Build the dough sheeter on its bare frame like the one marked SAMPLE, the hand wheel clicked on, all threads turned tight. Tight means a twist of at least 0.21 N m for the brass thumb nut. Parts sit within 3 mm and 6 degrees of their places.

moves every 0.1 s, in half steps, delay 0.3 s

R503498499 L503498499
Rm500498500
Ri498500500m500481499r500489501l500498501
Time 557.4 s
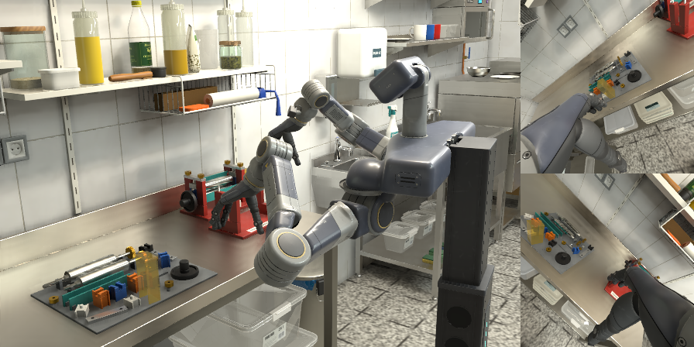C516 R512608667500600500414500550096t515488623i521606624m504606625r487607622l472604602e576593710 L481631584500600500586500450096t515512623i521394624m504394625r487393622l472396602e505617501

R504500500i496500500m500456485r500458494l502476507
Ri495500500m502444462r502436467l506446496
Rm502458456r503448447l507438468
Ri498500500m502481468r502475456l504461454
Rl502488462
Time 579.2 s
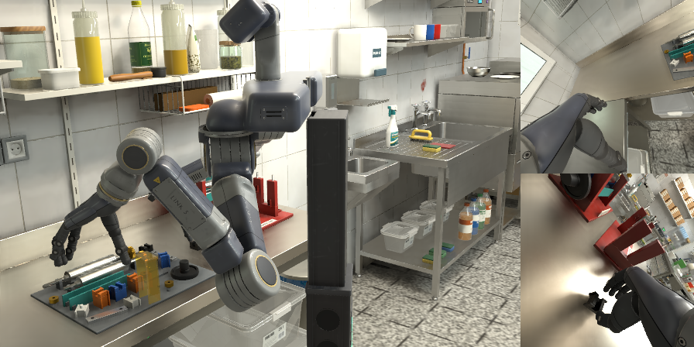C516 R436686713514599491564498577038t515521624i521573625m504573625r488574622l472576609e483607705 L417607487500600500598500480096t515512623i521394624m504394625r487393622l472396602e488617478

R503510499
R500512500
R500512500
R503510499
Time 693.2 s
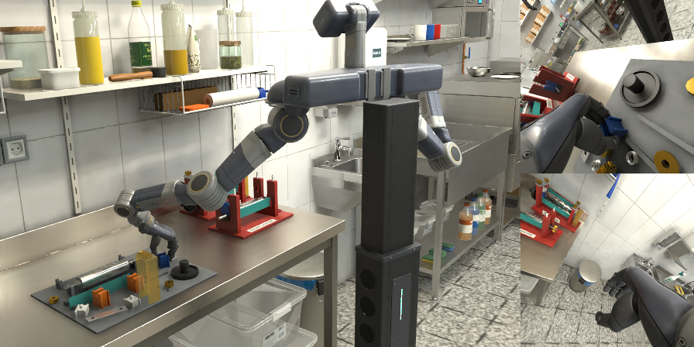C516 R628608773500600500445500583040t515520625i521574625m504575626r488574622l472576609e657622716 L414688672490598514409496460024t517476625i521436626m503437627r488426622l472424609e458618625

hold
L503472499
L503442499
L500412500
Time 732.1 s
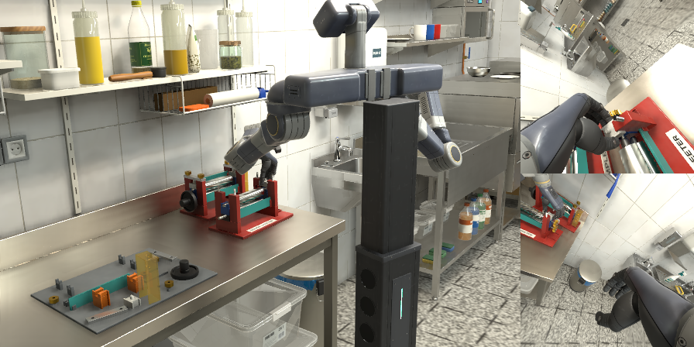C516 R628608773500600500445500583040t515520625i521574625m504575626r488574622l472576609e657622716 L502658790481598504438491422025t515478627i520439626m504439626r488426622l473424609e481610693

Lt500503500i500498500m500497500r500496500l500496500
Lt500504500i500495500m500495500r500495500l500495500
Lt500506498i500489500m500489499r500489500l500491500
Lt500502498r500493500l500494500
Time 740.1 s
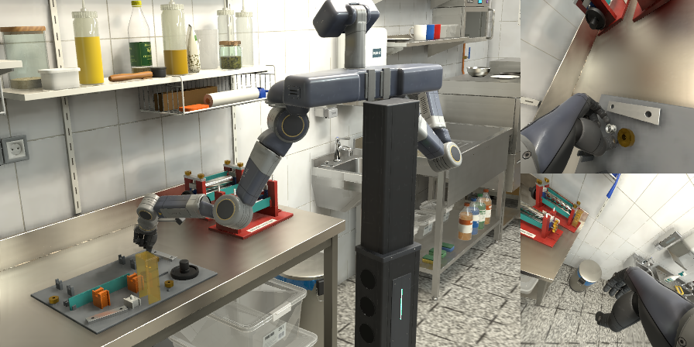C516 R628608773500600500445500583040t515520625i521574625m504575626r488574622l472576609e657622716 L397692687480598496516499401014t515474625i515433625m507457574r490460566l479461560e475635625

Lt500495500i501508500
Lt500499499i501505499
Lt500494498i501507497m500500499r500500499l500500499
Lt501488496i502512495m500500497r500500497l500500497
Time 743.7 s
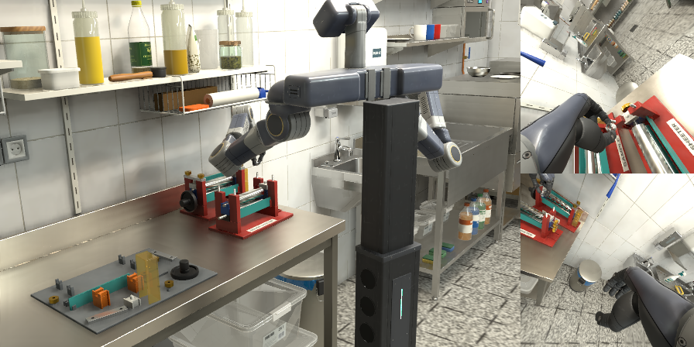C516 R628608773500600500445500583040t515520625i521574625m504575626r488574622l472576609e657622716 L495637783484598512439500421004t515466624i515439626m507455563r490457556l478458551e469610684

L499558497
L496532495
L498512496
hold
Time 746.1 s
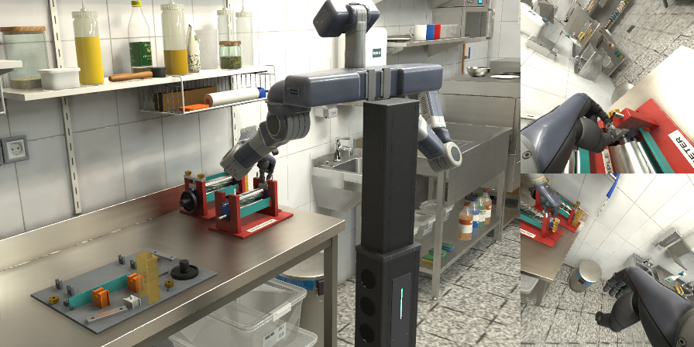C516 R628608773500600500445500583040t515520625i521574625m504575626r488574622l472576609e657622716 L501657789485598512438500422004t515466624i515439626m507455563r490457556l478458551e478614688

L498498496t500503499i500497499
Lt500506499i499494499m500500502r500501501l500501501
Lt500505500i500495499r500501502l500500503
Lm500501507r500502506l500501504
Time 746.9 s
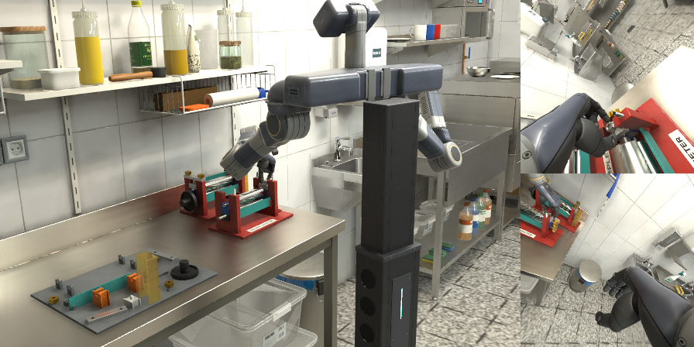C516 R628608773500600500445500583040t515520625i521574625m504575626r488574622l472576609e657622716 L501657789485598512438500422015t515474624i515432625m507456566r490458558l478459554e478614688

L500498496m500500502l500500502
Lr500500501
L500488496r500500501
L499464497
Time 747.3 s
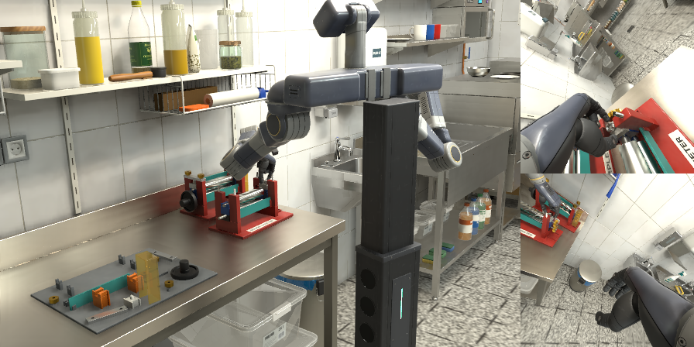C516 R628608773500600500445500583040t515520625i521574625m504575626r488574622l472576609e657622716 L501657789485598512438500422015t515474624i515432625m506457573r490460565l478461558e478614688

L496438491500498500500
L487420474498496499500e471476495
L480416454498492499500e461482480
L472426433498486499500e459496462
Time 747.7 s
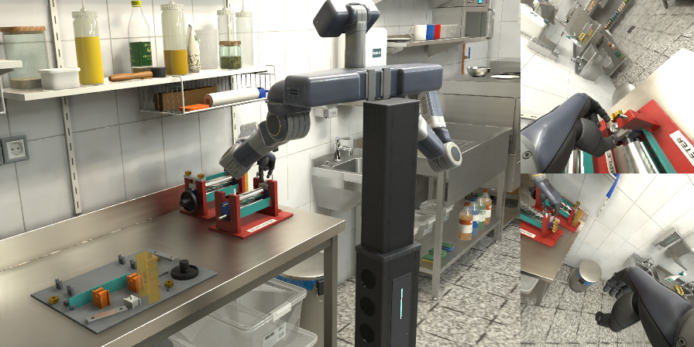C516 R628608773500600500445500583040t515520625i521574625m504575626r488574622l472576609e657622716 L501652789485598512438500422014t515474624i515432625m506457574r490460566l478461560e477613688

L464438419497482498500e461506452
L461448412498480496500e464512447
L463456409498478496500e469514442
L461460408498476496500e471514442
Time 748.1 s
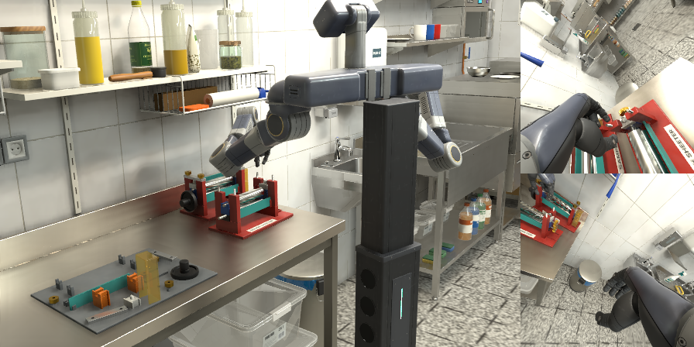C516 R628608773500600500445500583040t515520625i521574625m504575626r488574622l472576609e657622716 L496636778484598510444500417014t515474624i515432625m506457574r490460566l478461560e469610684

L459464407498474496500
L459466404498472496500
L459468404496472495500
L459470404496472495500
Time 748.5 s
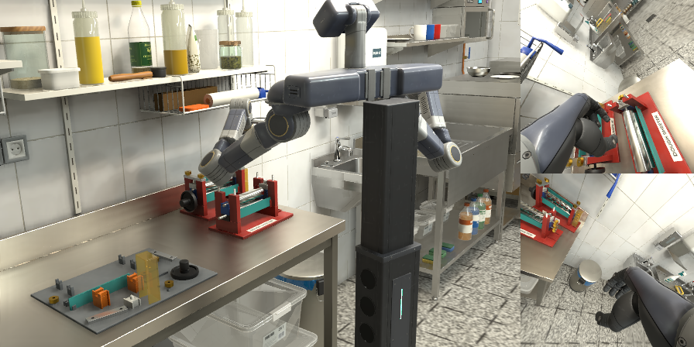C516 R628608773500600500445500583040t515520625i521574625m504575626r488574622l472576609e657622716 L487626759485599507459500409014t515474624i515432625m506457574r490460566l478461560e462613671

L457472403499472495500
L457474403499472495500e492510438
L458476401499470495500e494506439
L458476401499470495500e497506441
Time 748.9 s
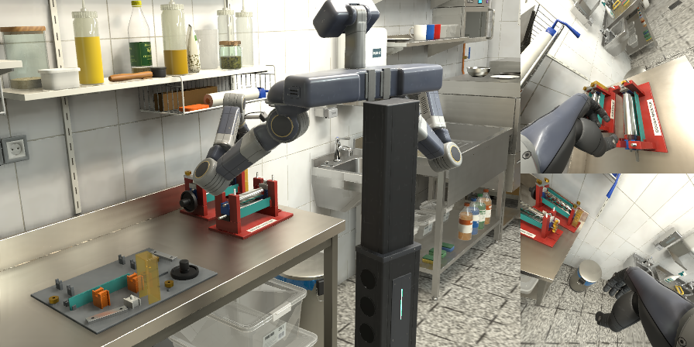C516 R628608773500600500445500583040t515520625i521574625m504575626r488574622l472576609e657622716 L478619739487599503479500402014t515474624i515432625m506457574r490460566l478461560e459617658

L457478403499470495500e489492427
L457478403499470495500e481472406
L456480400499472495500e484462389
L456482400499472495500e495458381
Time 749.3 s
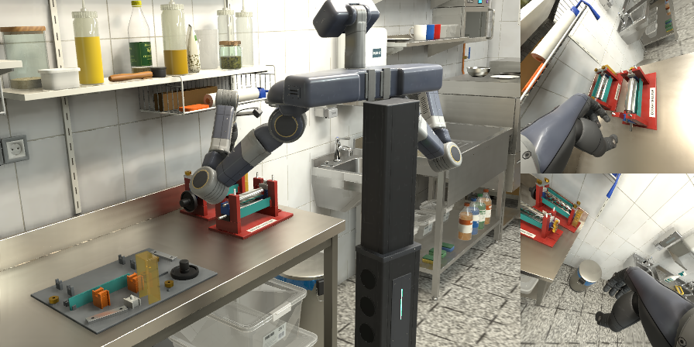C516 R628608773500600500445500583040t515520625i521574625m504575626r488574622l472576609e657622716 L469614718491600501501501400014t515474624i515432625m506457574r490460566l478461560e458620644

L458482401500472496500e510456379
L458482401500474496500e529474394
L458484401500474496500e541498417
L460486402500476496500e547510435
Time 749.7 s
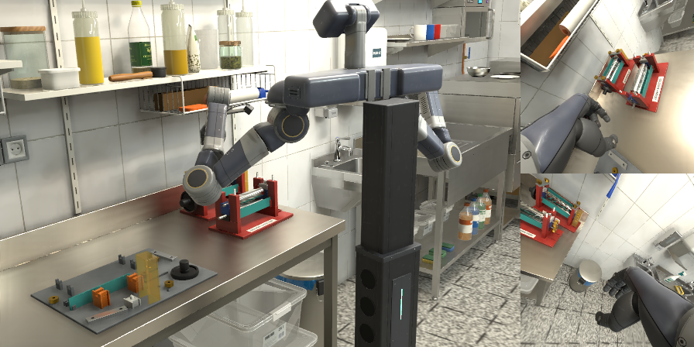C516 R628608773500600500445500583040t515520625i521574625m504575626r488574622l472576609e657622716 L459610697495600499523500403014t515474624i515432625m506457574r490460566l478461560e455613621

L458488401499476497500e548514445
L458490401501478498500e550512450
L458492401501480498500e548514456
L458496401501482498500e543518474
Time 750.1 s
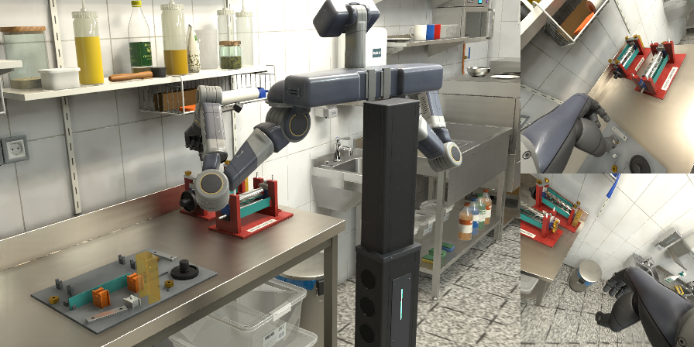C516 R628608773500600500445500583040t515520625i521574625m504575626r488574622l472576609e657622716 L450607676498600499541500409014t515474624i515432625m506457574r490460566l478461560e463611601

L461502408501488498500e540520484
L470510425499494497500
L478514446498498499500
L490510473
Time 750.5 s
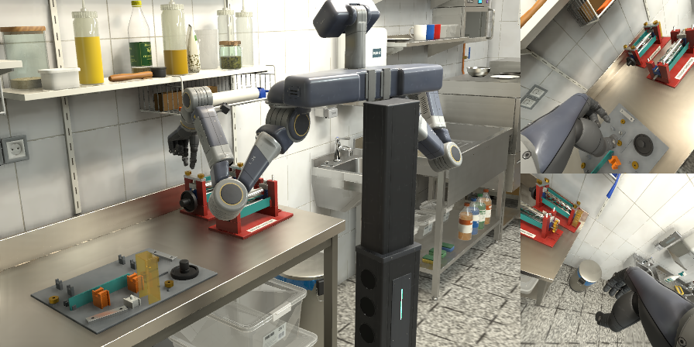C516 R628608772500600500445500583040t515520625i521574625m504575626r488574622l472576609e657622717 L441606655499600500554501416014t515474624i515432625m506457574r490460566l478461560e474615592

hold
hold
hold
hold
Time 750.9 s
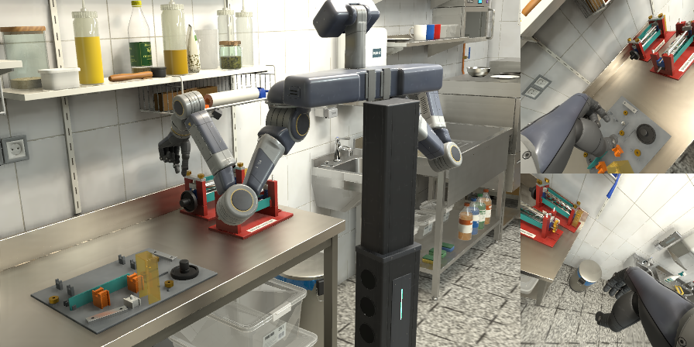C516 R628608772500600500445500583040t515520625i521574625m504575626r488574622l472576609e657622717 L437608645500600500555500417014t515474624i515432625m506457574r490460566l478461560e480618590

hold
R499500497 L502500501
hold
hold
hold
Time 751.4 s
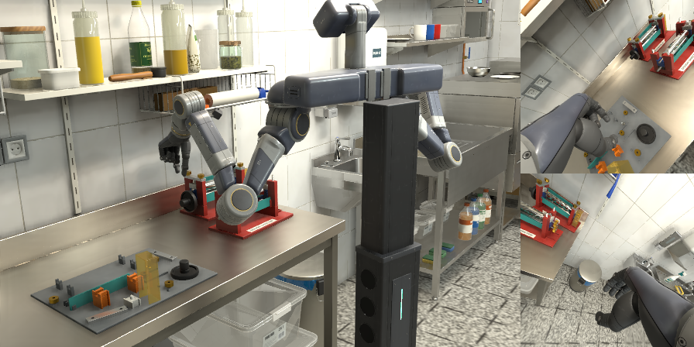C516 R628608773500600500445500583040t515520625i521574625m504575626r488574622l472576609e657622717 L437608646500600500555500417014t515474624i515432625m506457574r490460566l478461560e480618590

Ri500501501 L501498498
Rt500494501i501508502m500503501r500497498
Rt500484501i501518502m501513501r501482489l502489498
Rt500474499i502523500m502524501r501470472l505473486
Rt500474497i502521498m502527499r502470456l507463465
Ri502515497m502519498r501484457l504475455
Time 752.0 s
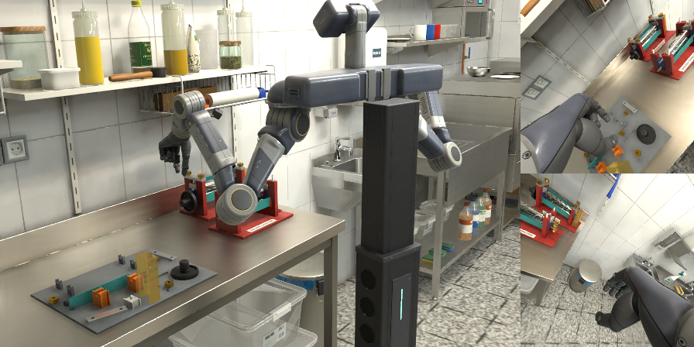C516 R628608772500600500445500583042t515519625i521576626m504575626r488573622l472576609e657622717 L437608646500600500555500417014t515474624i515432625m506457574r490460566l478461560e479618590

Rm501510498r500497476l501491466
Rr500501489l500499486
Rm500501500r500501497l501500498
Rl501500498 B500502502
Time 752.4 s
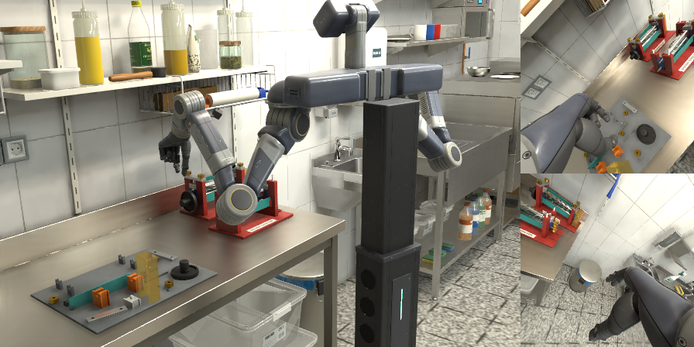C516 R628608772500600500445500583096t515491624i523603625m506603626r489539578l479539577e657622716 L437608646500600500555500417014t515474624i515432625m506457574r490460566l478461560e479618590

Rr501500498l501500498 B499507512
B499515527
Rl500501499 B498524543
Rl500501499 B497532556
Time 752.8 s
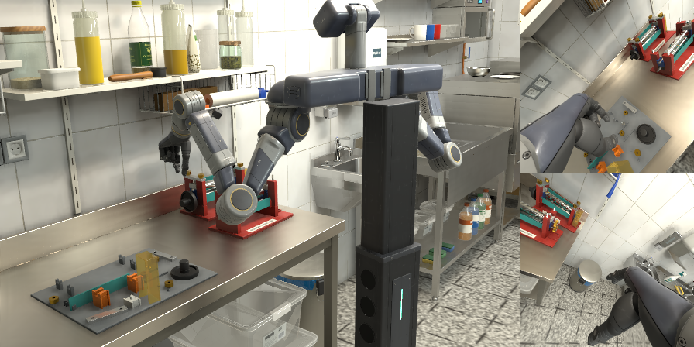C516 R628608773500600500445500583096t515488623i524606624m506606625r489541567l479538562e657622717 L437608646500600500555500417014t515474624i515432625m506457574r490460566l478461560e479618590

B496536564
B495538568
B495537567
B496534561
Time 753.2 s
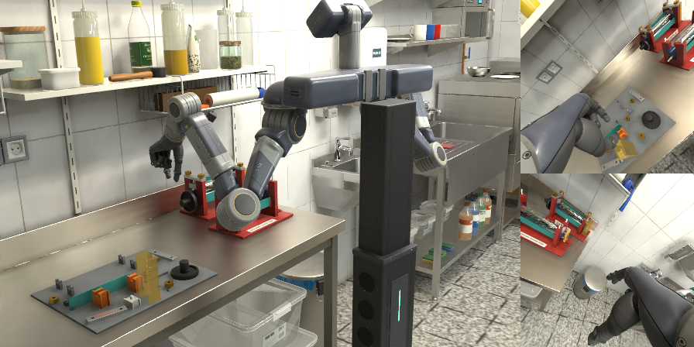C516 R606609773500600499435500576096t515488623i524606624m506606625r490540566l479539560e641622720 L431607624500600499565499424014t515474624i515432625m506457574r490460566l478461560e480618573

B497528551
B498521538
B499511521
B500505510
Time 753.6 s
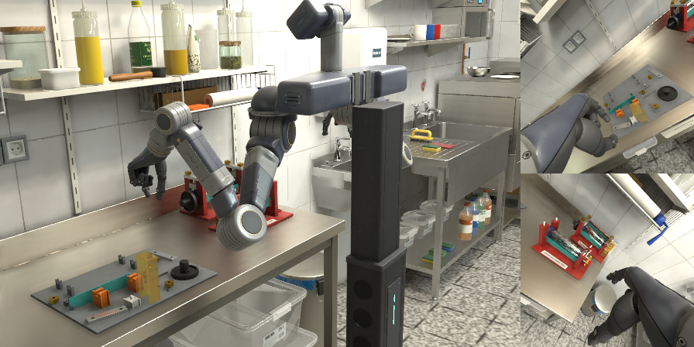C516 R568608765500600500421500562096t515488623i524606624m506606625r490540566l479539560e614622722 L426608584500600500579500438014t515474624i515432625m506457574r490460566l478461560e485618546

B502507514
B505515529
B508524545
B510532557
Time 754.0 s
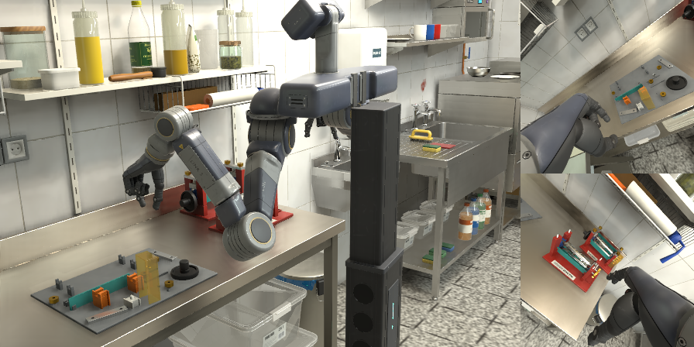C516 R554608760501600500417500555096t515488623i524606624m506606625r490540566l479539560e604622721 L427608569500600500583500445014t515474624i515432625m506457574r490460566l478461560e489618535

B510536565
B510538568
B510536567
B510532560
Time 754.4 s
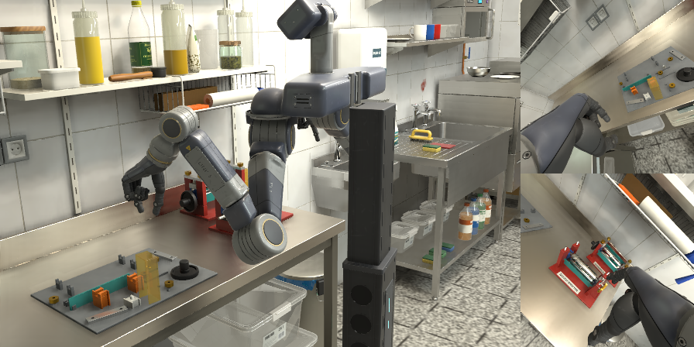C516 R532609755500600499410500545096t515488623i524606624m506606625r490540566l479539560e584622721 L429607550500600499589500455014t515474624i515432625m506457574r490460566l478461560e493618522

B508526550
B506519537
B503511521
hold
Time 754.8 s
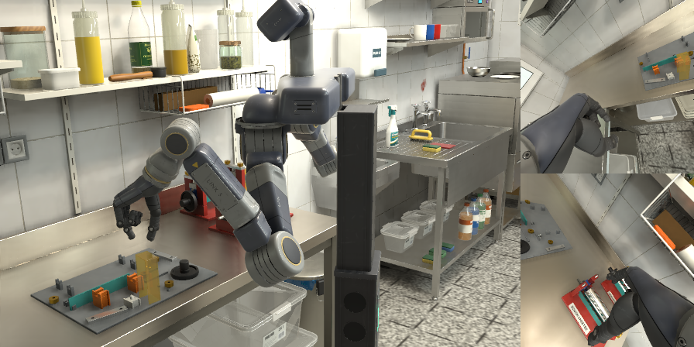C516 R493608736501600500403500526096t515488623i524606624m506606625r490540566l479539560e553622714 L433608514501600500597500474014t515474624i515432625m506457574r490460566l478461560e503618502

hold
R505502507
hold
hold
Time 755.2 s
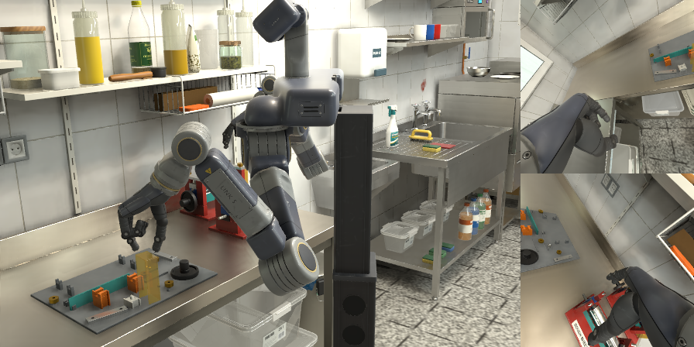C516 R481608728501600500402501519096t515488623i524606624m506606625r490540566l479539560e542622710 L438608503500600500598500481014t515474624i515432625m506457574r490460566l478461560e508618495

hold
hold
hold
hold
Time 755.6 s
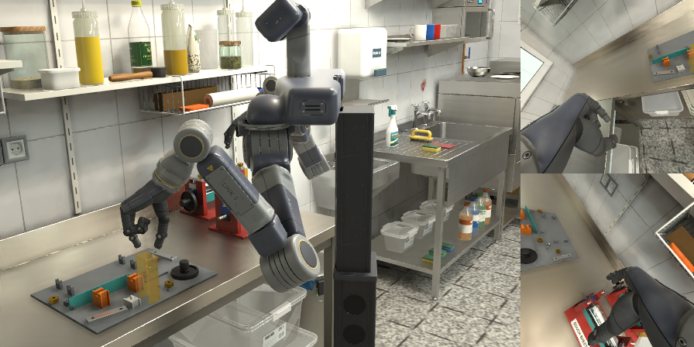C516 R482608730500600500402500519096t515488623i524606624m506606625r490540566l479539560e542622711 L438608504500600500598500481014t515474624i515432625m506457574r490460566l478461560e508618495

hold
R486488476500494500500t500512501i500493501m500492500
R471478446500486500500t500517501i500488501m500488500
R458484425500476500500i500487501m500488500e485480521
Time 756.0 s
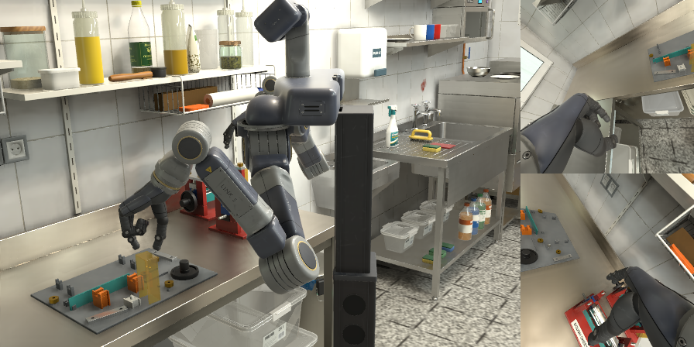C516 R481608729500600500402500519096t515488623i524606624m506606625r490540566l479539560e542622711 L438608504500600500598500481014t515474624i515432625m506457574r490460566l478461560e508618495

R448498414500464500500t500506500i500490500m500489500e489482519
R447506409500454500500t500507500i500497500m500496500e486482520
R448512410499450502500t501518499i499492500m500491499r500500498l500500498e480484518
R450514411499448502500t501500500i500498500m500498500r500500501l500499500e476480521
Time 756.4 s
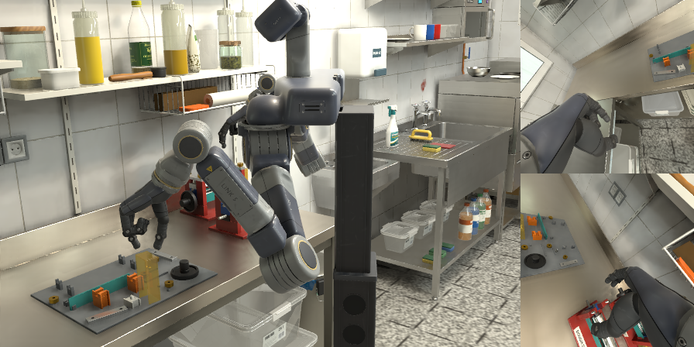C516 R476605719500600500400500509077t515503624i524594626m506595625r490540566l479539560e539620714 L438608504500600500598500481014t515474624i515432625m506457574r490460566l478461560e508618495

R448518410499444502500t500495500i500499500r500500501l500500501e464478523
R447520412499440502500l500500501e455474525
R447520412497438501500e444472525
R447522412497436501500e425482517
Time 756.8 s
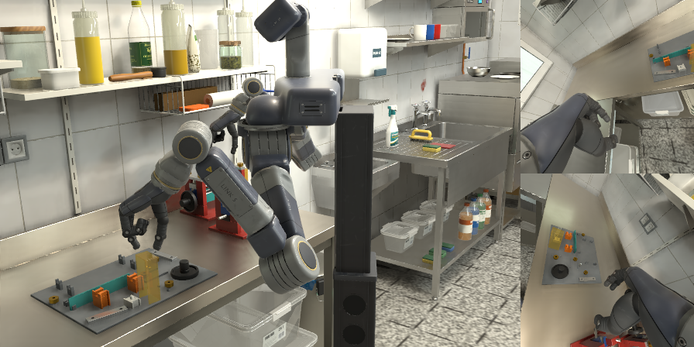C516 R464608700501600501404501473057t515515624i523586626m506587625r490540565l479539559e535615719 L438608504500600500598500481014t515474624i515432625m506457574r490460566l478461560e508618495

R449524413499436502500e409492505
R449526413499436502500e401496496
R451526414499436502500e396492488
R451528414499436502500e394490480
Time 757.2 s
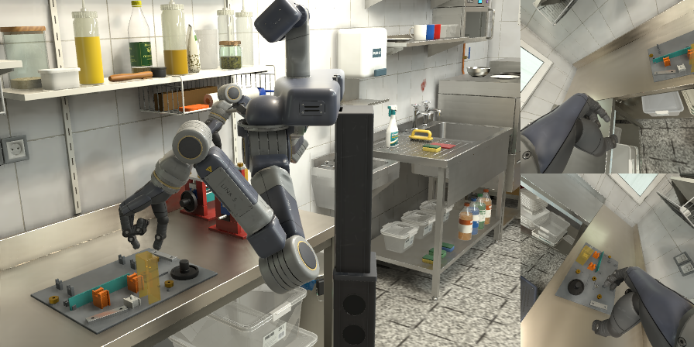C516 R452612681501600500426501433068t515505624i524588626m506588625r490540566l478539560e522610724 L438608504500600500598500481014t515474624i515432625m506457574r490460566l478461560e508618495

R453530415499436502500e393488470
R453532415499436502500e393484461
R452532416499438502500
R452534416499440502500
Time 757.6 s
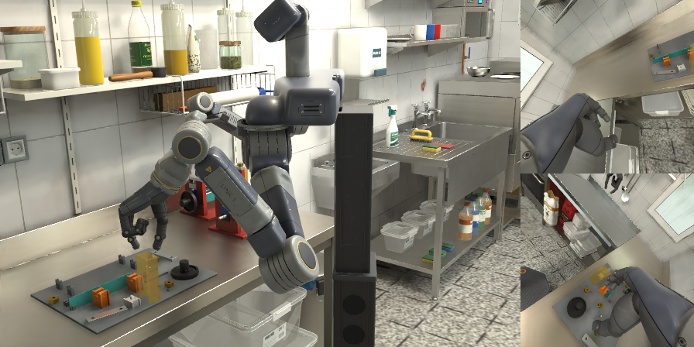C516 R440618662501600500466501406068t515505624i524588626m506588625r490540566l478539560e500608722 L438608504500600500598500481014t515474624i515432625m506457574r490460566l478461560e508618495

R453538417499442502500
R455542418501446503500
R454546420501448503500
R456550421499452502500e429480408
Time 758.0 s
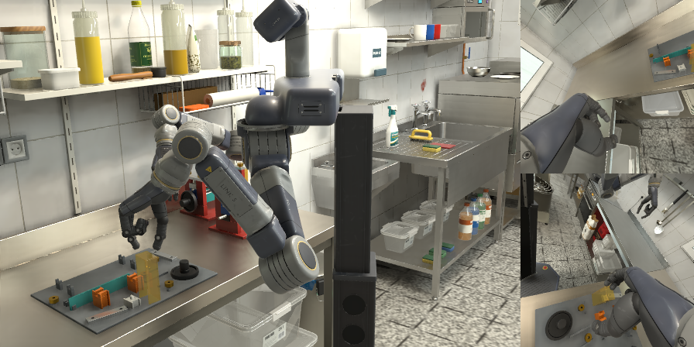C516 R429626643501600500513500401068t515505624i524588626m506588625r490540566l478539560e477605712 L438608504500600500598500481014t515474624i515432625m506457574r490460566l478461560e508618495

R459556428500458500500e440478408
R465564440499468502500
R473568454499478502500
R486560473
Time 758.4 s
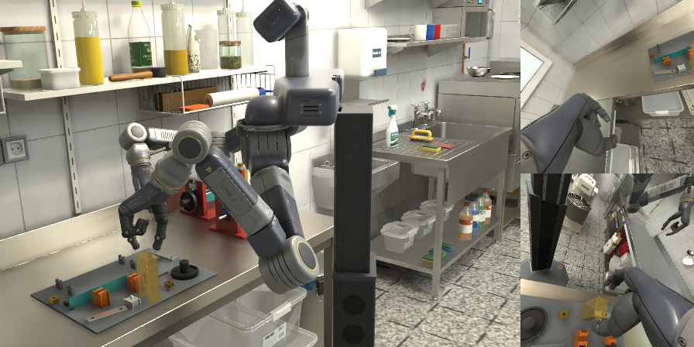C516 R418636625500600501551500414068t515505624i524588626m506588625r490540566l478539560e459601693 L438608504500600500598500481014t515474624i515432625m506457574r490460566l478461560e508618495

R496546491
R502524501
R502506504
hold
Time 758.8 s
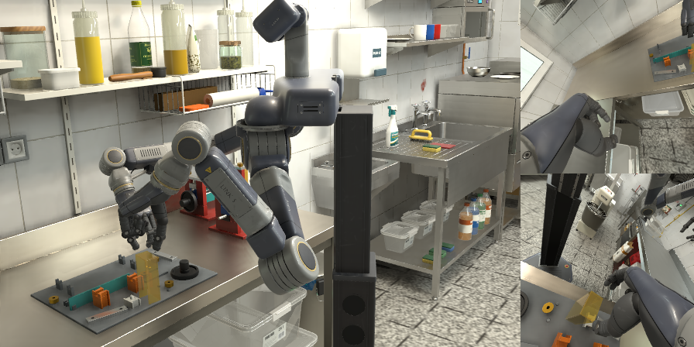C516 R411650614501600501565500424068t515505624i524588626m506588625r490540566l478539560e452601677 L438608503500600500598500481014t515474624i515432625m506457574r490460566l478461560e508618495

hold
hold
hold
hold
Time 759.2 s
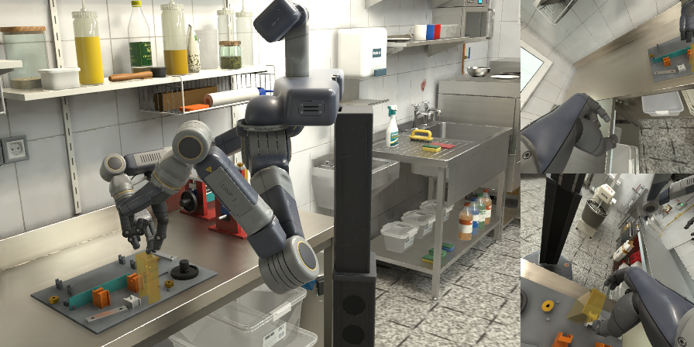C516 R411653615500600500565500424068t515505624i524588626m506588625r490540566l478539560e452602677 L438608504500600500598500481014t515474624i515432625m506457574r490460566l478461560e508618495

R504496505
hold
hold
hold
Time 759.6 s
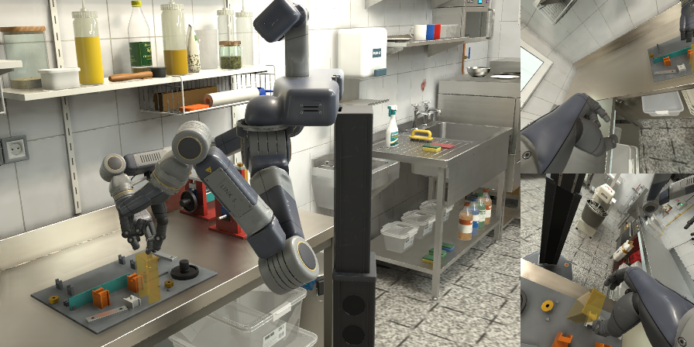C516 R411653614500600500565500424068t515505624i524588626m506588625r490540566l478539560e452602677 L438608503500600500598500481014t515474624i515432625m506457574r490460566l478461560e508618495

R504516500
R504532500
R503540502
R502538501
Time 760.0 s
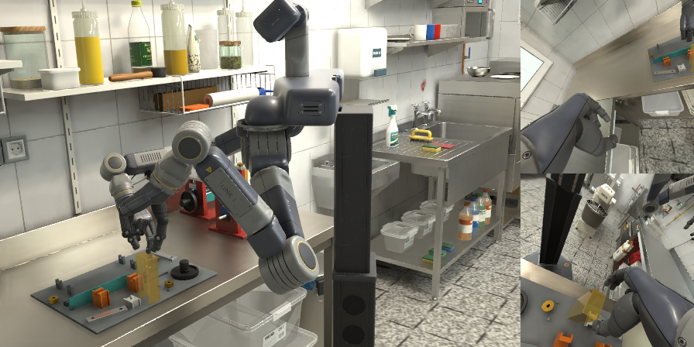C516 R411653615500600500564500424068t515505624i524588626m506588625r490540566l478539560e452602677 L438608504500600500598500481014t515474624i515432625m506457574r490460566l478461560e508618495

R503530502
R503520502
R502510501
hold
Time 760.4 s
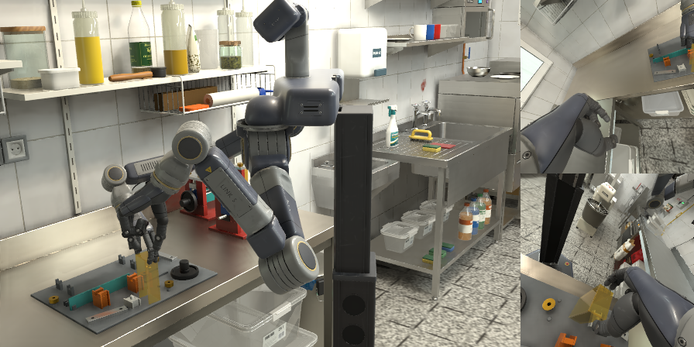C516 R411662614500600501565500424068t515505624i524588626m506588625r490540566l478539560e453606675 L438608504500600500598500481014t515474624i515432625m506457574r490460566l478461560e508618495

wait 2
Rt500507500i500496500m500495500
hold
Rm500495500
Rt500505500i500496500m500495500
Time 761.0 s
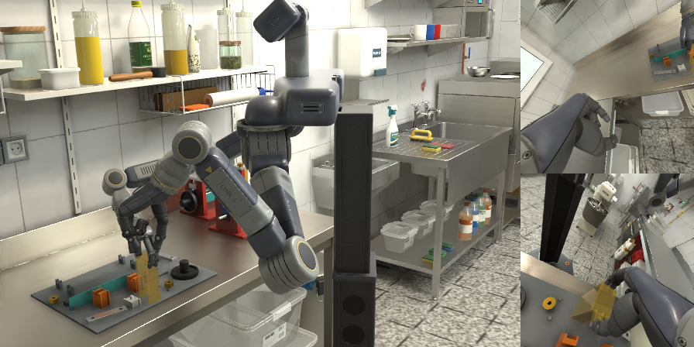C516 R411664614500600500564500424068t515505624i524588626m506588625r490540566l478539560e454607675 L438608504500600500598500481014t515474624i515432625m506457574r490460566l478461560e508618495

Rt500504500i500496500m500495500
Rt500499500i500496500m501500500
Rt500504500i500499500m500498500
Rt501513499i500496499m500495499r500500498l501500498
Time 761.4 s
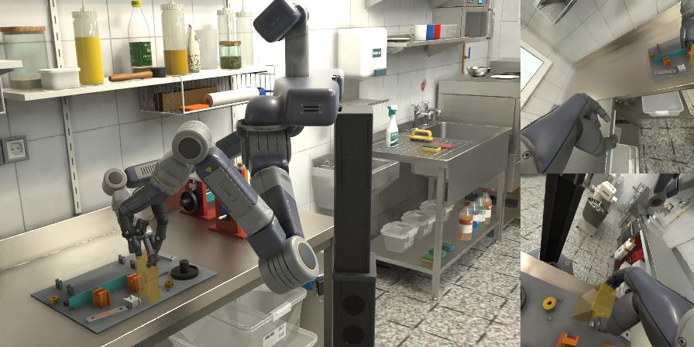C516 R411664614500600500564500424056t515512624i524583626m506582625r490540566l478539560e454607675 L438608504500600500598500481014t515474624i515432625m506457574r490460566l478461560e508618495

Rt501522497i499492499m499490498r500500497
Rt502523497i499490499m500489498l501500497
R503484502t501523496i499488499m500487497r500500497e495488504
R504458505r500500497l501500497e493478512
